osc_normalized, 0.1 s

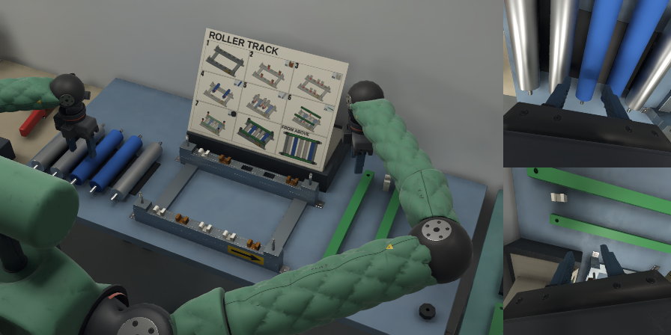R 834 -385 153, 2 0 -100, -89 -46 -2, 48. L 623 344 87, 0 0 -100, 1 -100 0, 57. Base. Camera -390 -682 1322, 65 32 -69, 43 -90 -1

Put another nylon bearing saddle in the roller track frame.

[0.124, -0.078, -0.008, -0.002, 0.006, -0.095, 0.13, 0.000, 0.000, 0.000, 0.000, 0.000, 0.000, -0.03, 0.000, 0.000, 0.000]
